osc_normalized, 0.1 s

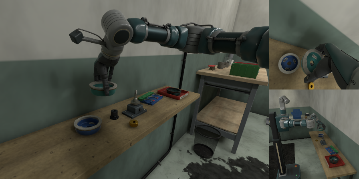R 579 -27 1009, 0 -1 -100, 95 -32 1, 93, tips 15 -9 124, 21 98 124, 4 98 125, -12 95 122, -28 92 108. Base. Camera 166 260 1165, 63 -71 -31, -74 -67 5

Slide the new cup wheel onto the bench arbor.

[-0.017, -0.143, -0.002, 0.008, 0.008, 0.020, -0.61, 0.000, 0.000, 0.000, 0.000, 0.000, 0.000, 0.000, 0.000, 0.000, 0.000, 0.000, 0.000, 0.000, 0.000, 0.000, 0.000, 0.000, 0.000]
